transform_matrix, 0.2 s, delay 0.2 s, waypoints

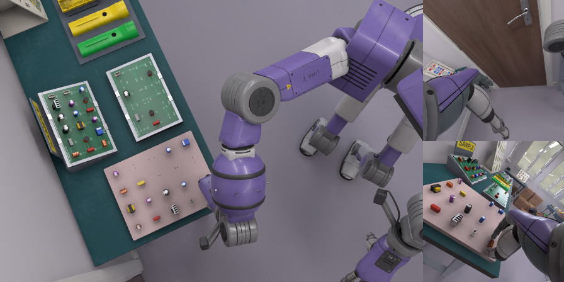R 526 -330 811, -3 -4 -100, -55 -83 4, 12, tips 15 28 124, 15 66 126, 6 44 74, -10 40 66. L 502 20 1021, 0 0 -100, -100 0 0, 96, tips 15 12 123, 21 -106 124, 4 -106 125, -13 -107 122. Base. Camera 639 -280 2048, -18 -9 -98, -53 85 2
right matrix: 0.836 -0.549 -0.028 0.526 -0.549 -0.835 -0.035 -0.330 -0.004 0.045 -0.999 0.811; gripper: 0.012; thumb: 0.015 0.028 0.124; index: 0.015 0.066 0.126; middle: 0.006 0.044 0.074; ring: -0.010 0.040 0.066
left matrix: 0.000 -1.000 -0.004 0.502 -1.000 0.000 0.003 0.020 -0.003 0.004 -1.000 1.021; gripper: 0.096; thumb: 0.015 0.012 0.123; index: 0.021 -0.106 0.124; middle: 0.004 -0.106 0.125; ring: -0.013 -0.107 0.122
base: 0.000 0.000 0.000

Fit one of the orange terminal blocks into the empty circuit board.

right matrix: 0.836 -0.548 -0.027 0.526 -0.549 -0.835 -0.035 -0.329 -0.003 0.044 -0.999 0.811; index: 0.015 0.065 0.126; middle: 0.006 0.043 0.074; ring: -0.010 0.040 0.065
left matrix: -0.001 -1.000 -0.001 0.502 -1.000 0.001 0.000 0.020 0.000 0.001 -1.000 1.020
